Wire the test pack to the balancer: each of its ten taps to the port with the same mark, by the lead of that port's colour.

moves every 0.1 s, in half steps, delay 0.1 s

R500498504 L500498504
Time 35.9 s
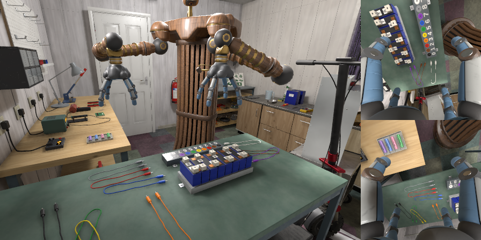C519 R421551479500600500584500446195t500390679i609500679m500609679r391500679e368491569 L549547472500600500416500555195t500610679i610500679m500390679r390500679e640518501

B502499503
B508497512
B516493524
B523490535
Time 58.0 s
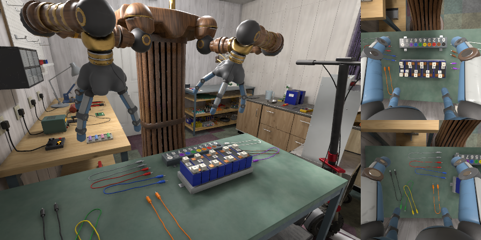C519 R443543386484594531594524475195t500390679i609500679m500609679r391500679e374467431 L545542444477593529534480592195t500610679i610500679m500390679r390500679e623480508

L526502503502500492500e500480494
L522500503502500494500e498480496
L518502503e498486498
L516500503500500496500
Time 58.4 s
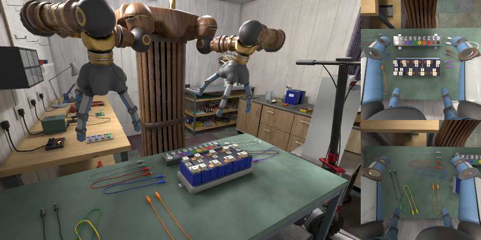C519 R443543386484594531594524475195t500390679i609500679m500609679r391500679e374467431 L550543444481593530533477592195t500610679i610500679m500390679r390500679e623475509

L512498503500500496500
L508498504
L506500504500500498500
hold
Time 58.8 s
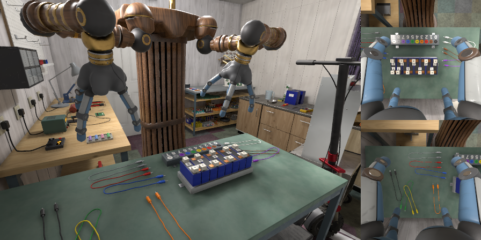C519 R443543386484594531594524475195t500390679i609500679m500609679r391500679e374467431 L553543444483594531532476592195t500610679i610500679m500390679r390500679e624474509

hold
L500498504
Ri503500499r497500499
Ri513500494r487500494
Ri523500489r477500489
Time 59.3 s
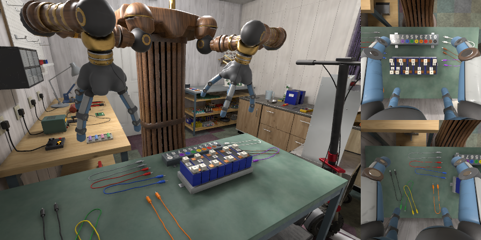C519 R443543386484594531594524475195t500390679i611500679m500609679r389500679e374467431 L554543444484594531532475592195t500610679i610500679m500390679r390500679e624474509

Ri526500486r474500486
Ri522500486r478500486
Ri516500488r484500488
hold
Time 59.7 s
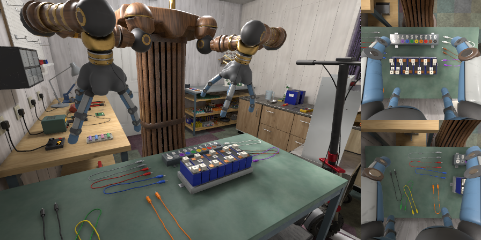C519 R443543386484594531594524475195t500390679i638500664m500609679r362500664e374467431 L554543444484594531532475592195t500610679i610500679m500390679r390500679e624474509

hold
Rt500501500 Lt500499500i499500500m500501500r501500500
Rt500506500m500494500 Lt500494500i494500500m500506500r506500500
Rt500511500m500489500 Lt500488500i488500500m500512500r512500500
Rt500512500m500489500 Lt500489500i488500500m500512500r512500500
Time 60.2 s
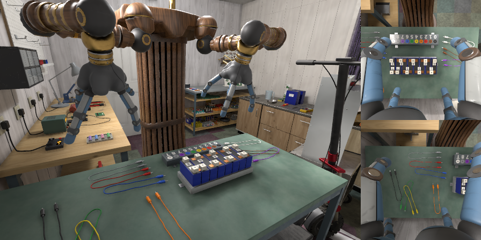C519 R443543386484594531594524475192t500394679i645500658m500606679r355500658e374467431 L554543444484594531532475592192t500606679i606500679m500394679r394500679e624474509

Rt500509500m500489500 Lt500491500i489500500m500511500r511500500
Rt500506500m500489500 Lt500494500i489500500m500511500r511500500
Rt500505500m500489500 Lt500495500i489500500m500511500r511500500
Rt500505500m500489500 Lt500495500i489500500m500511500r511500500
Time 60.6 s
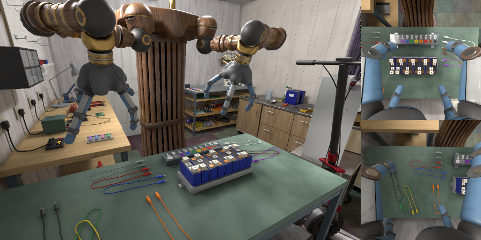C519 R443543386484594531594524475166t500406679i645500658m500592679r355500658e374467431 L554543444484594531532475592165t500594679i591500679m500409679r409500679e624474509

Rt500507500m500489500 Lt500493500i489500500m500511500r511500500
Rt500507500m500489500 Lt500492500i489500500m500511500r511500500
Rt500508500m500489500 Lt500491500i488500500m500511500r511500500
Rt500508500m500489500 Lt500491500i488500500m500512500r512500500
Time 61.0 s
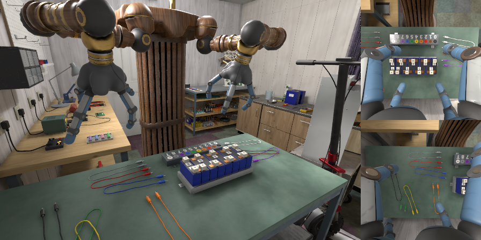C519 R443543386484594531594524475145t500414679i645500658m500579679r355500658e374467431 L554543444484594531532475592144t500586679i578500679m500422679r422500679e624474509

Rt500508500m500489500 Lt500491500i488500500m500512500r512500500
Rt500508500m500488500 Lt500491500i488500500m500512500r512500500
Rt500508500m500488500 Lt500491500i488500500m500512500r512500500
Rt500508500m500488500 Lt500491500i488500500m500512500r512500500
